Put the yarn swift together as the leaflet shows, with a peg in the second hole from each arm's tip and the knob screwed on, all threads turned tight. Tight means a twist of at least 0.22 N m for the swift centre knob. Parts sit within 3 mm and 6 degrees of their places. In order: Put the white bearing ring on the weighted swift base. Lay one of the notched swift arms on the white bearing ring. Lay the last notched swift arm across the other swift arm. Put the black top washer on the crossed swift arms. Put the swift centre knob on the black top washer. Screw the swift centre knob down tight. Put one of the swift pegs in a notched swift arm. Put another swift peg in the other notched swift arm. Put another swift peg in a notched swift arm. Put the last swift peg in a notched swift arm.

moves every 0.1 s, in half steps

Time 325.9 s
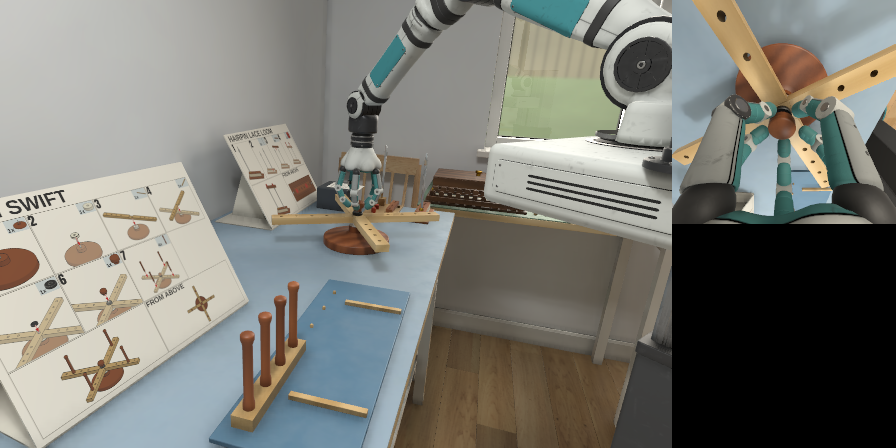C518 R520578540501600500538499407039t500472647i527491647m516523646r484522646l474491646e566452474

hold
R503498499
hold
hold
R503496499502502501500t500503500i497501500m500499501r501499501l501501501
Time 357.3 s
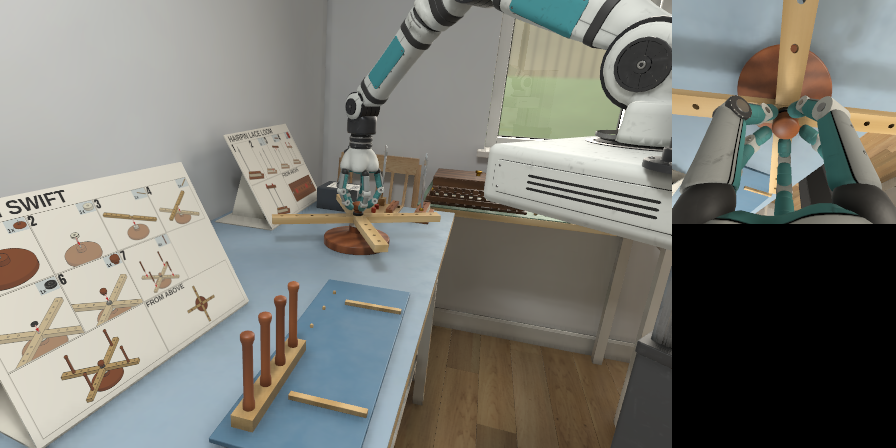C518 R519579540501600500579499439037t500474646i523489646m518521645r485522646l476494646e566453474

Rt500499501m499501501r499501501
R504500500t500498501i502502500m499501501l498498500
Ri501501500
hold
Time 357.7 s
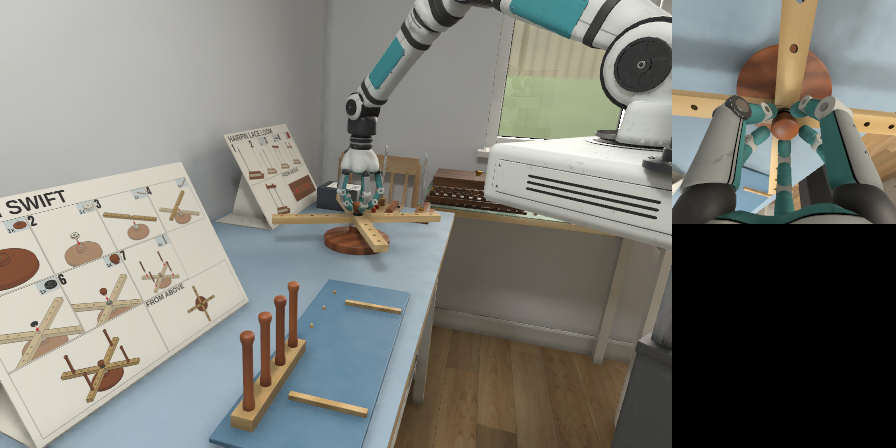C518 R520579540501600500579499439039t500473646i526491646m516522646r484523647l473492646e566453475

Rt500499500m500501500r499500500
R501496498
R501494498
R502480496
R504460493
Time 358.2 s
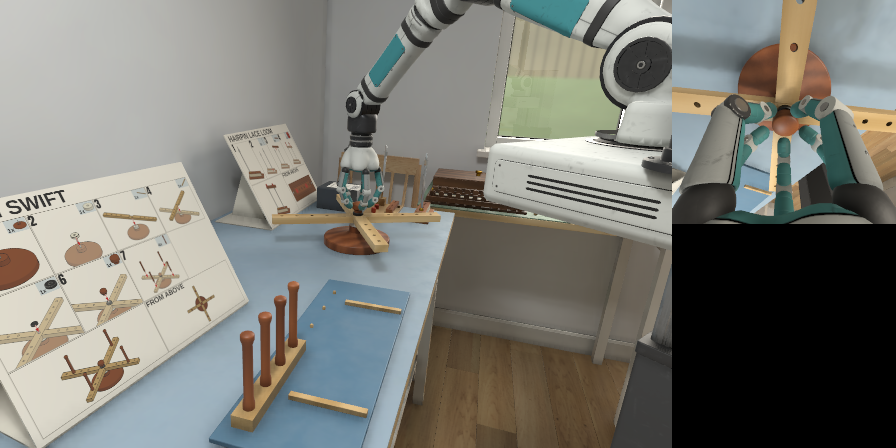C518 R520578540501600500579499439040t500472646i526491646m517523646r483522647l473492646e566452474

R506454470500492500500
R509468433496478498500
R507482403496464496500
R501490391496454496500
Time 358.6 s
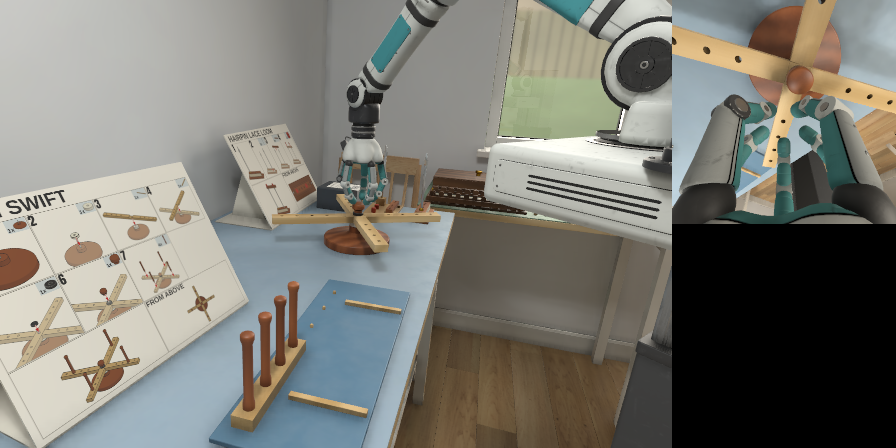C518 R520571524503600498589497455040t500472646i526491646m517523646r483522647l473492646e567441467

R495492390494450495500
R492492397495448493500
R488492404496446491500
R485494410496448491500
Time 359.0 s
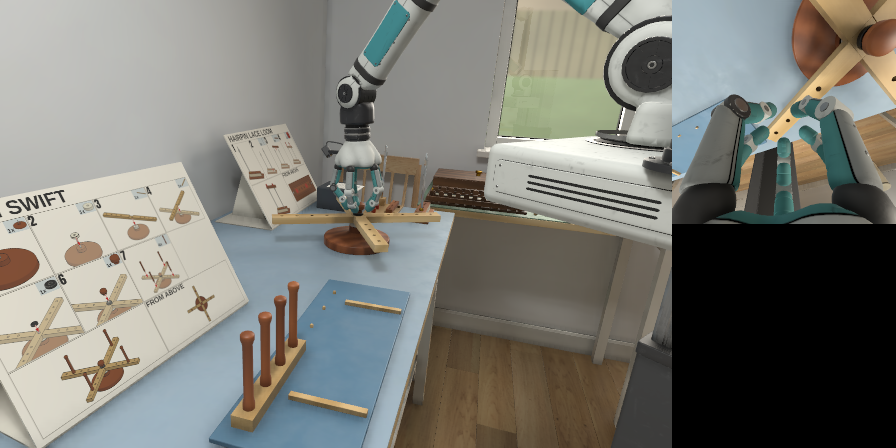C518 R517569502509600498599491493040t500472646i526491646m517523646r483523647l473492646e564434456

R486494412496448491500
R485494414496448491500
R484492416497448492500
R485494419499448493500
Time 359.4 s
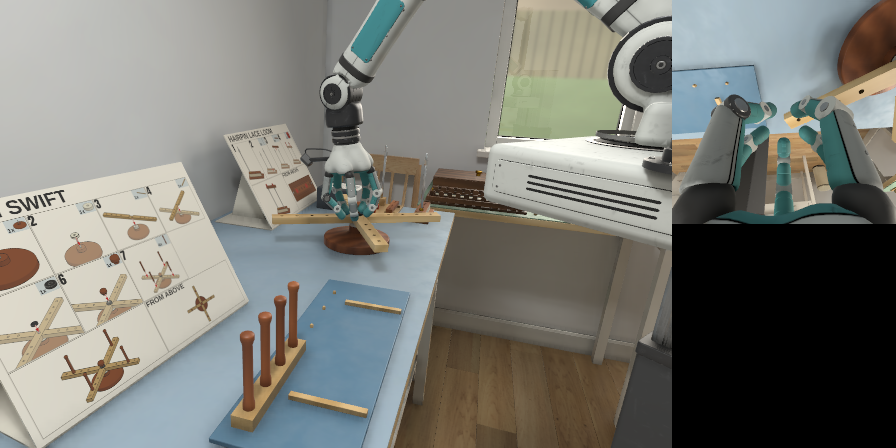C518 R514569486515599500595485527040t500472646i526491646m517523646r483523647l473492646e560430447

R484494420499448493500
R484494420500448491500
R485494419502448492500
R485494419503448495500
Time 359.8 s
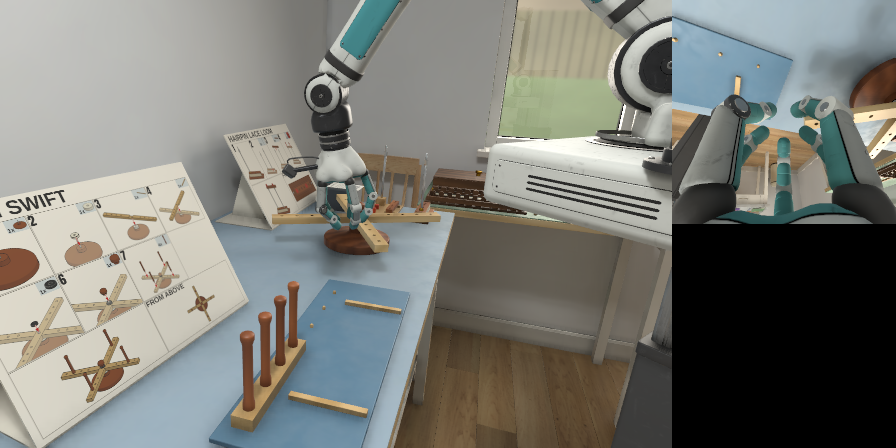C518 R509567467520598509573479565040t500472646i526491646m517523646r483523647l473492646e557428436

R485492419504448493500
R485494419504448493500
R486494417504448493500
R484494416504448496500
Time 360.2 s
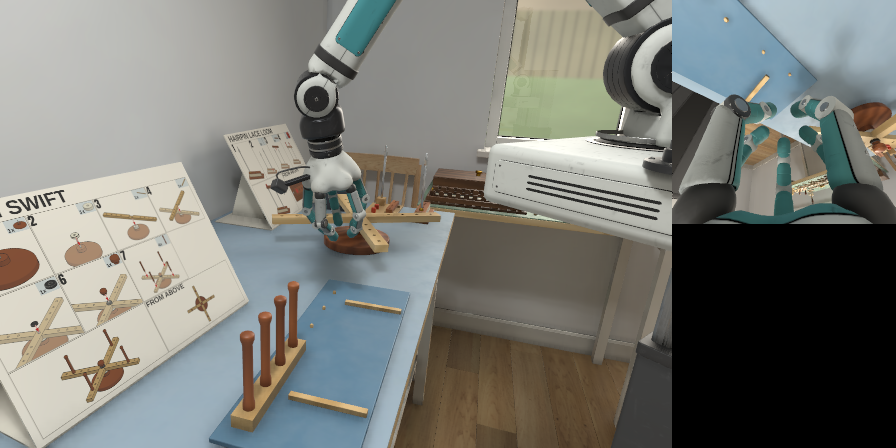C518 R505566450519596520541473587040t500472646i526491646m517523646r483523647l473492646e555426424

R484494411506448496500
R484494409506448496500
R480492407506448496500
R475492402506448496500
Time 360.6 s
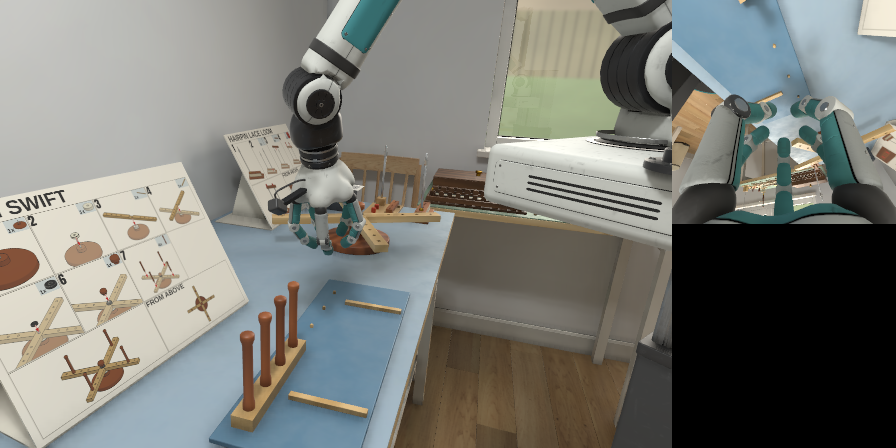C518 R500565430512594532504468595040t500472646i526491646m517523646r483523647l473492646e554425412

R472492401506450496500
R467494401507452499500
R466494411504462500500
R468496426503476499500
